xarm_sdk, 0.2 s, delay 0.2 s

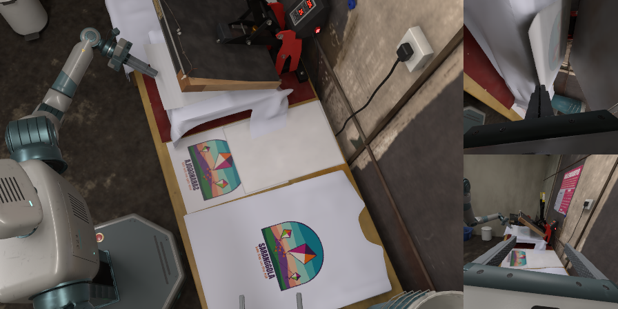R 530 -325 533, 29 94 -16, 96 -28 9, 128. L 419 586 185, 71 -57 -42, 51 0 86, 2. Camera 421 -301 1635, 12 31 -94, 95 -31 2
right.set_servo_cartesian([530.3, -324.9, 533.4, 150.1, -79.2, 103.3])
right.set_gripper_position(850)
left.set_servo_cartesian([418.8, 585.8, 184.7, 115.7, 16.8, 59.3])
left.set_gripper_position(11)

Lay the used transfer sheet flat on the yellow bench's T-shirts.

right.set_servo_cartesian([530.4, -325.0, 533.3, 149.7, -79.2, 103.6])
left.set_servo_cartesian([415.1, 580.4, 227.9, 117.4, 18.1, 59.8])
left.set_gripper_position(6)
